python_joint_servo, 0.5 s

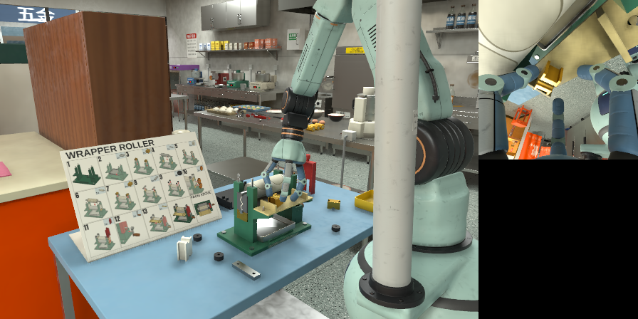R joints 10 17 130 27 40 132, 333 10 147, -9 29 -95, -96 -28 0, 57, tips 0 -37 146, 32 18 147, -31 18 147. Torso joints 310. Base. Camera -285 672 501, 74 -61 -27, -64 -77 0
arm.servo_j([0.174, 0.293, 2.264, 0.465, 0.696, 2.296])
arm.gripper.move(0.057)
arm.move_thumb(0.000, -0.037, 0.146)
arm.move_index(0.032, 0.018, 0.147)
arm.move_middle(-0.031, 0.018, 0.147)
torso.move(0.310)
base.move(0.000, 0.000, 0.000)

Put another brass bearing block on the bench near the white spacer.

arm.servo_j([0.173, 0.298, 2.268, 0.471, 0.685, 2.288])
arm.gripper.move(0.047)
arm.move_thumb(0.000, -0.032, 0.146)
arm.move_index(0.027, 0.015, 0.147)
arm.move_middle(-0.027, 0.015, 0.147)
